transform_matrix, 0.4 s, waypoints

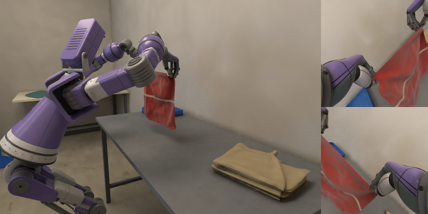R 564 -166 1182, 17 4 -99, 96 21 17, 0, tips 8 43 123, 21 46 124, 10 55 127, -12 47 122. L 564 115 1182, 17 -6 -98, -91 36 -18, 0, tips 11 -46 122, 22 -50 125, 2 -49 127, -12 -47 121. Base. Camera -54 -1149 1273, 48 85 -22, 87 -49 -1
right matrix: -0.211 0.963 0.167 0.564 0.977 0.207 0.041 -0.166 0.005 0.172 -0.985 1.182; gripper: 0.000; thumb: 0.008 0.043 0.123; index: 0.021 0.046 0.124; middle: 0.010 0.055 0.127; ring: -0.012 0.047 0.122
left matrix: -0.369 -0.914 0.166 0.564 -0.929 0.364 -0.062 0.115 -0.004 -0.177 -0.984 1.182; gripper: 0.000; thumb: 0.011 -0.046 0.122; index: 0.022 -0.050 0.125; middle: 0.002 -0.049 0.127; ring: -0.012 -0.047 0.121
base: 0.000 0.000 0.000

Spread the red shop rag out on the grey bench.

right matrix: -0.210 0.963 0.167 0.564 0.978 0.207 0.039 -0.165 0.003 0.171 -0.985 1.182; thumb: 0.020 0.081 0.101; index: 0.018 0.026 0.112; middle: 0.005 0.039 0.118
left matrix: -0.370 -0.914 0.166 0.564 -0.929 0.364 -0.064 0.116 -0.002 -0.178 -0.984 1.182; thumb: 0.021 -0.081 0.100; index: 0.018 -0.024 0.112; middle: 0.006 -0.035 0.118
base: -0.003 -0.026 -0.030
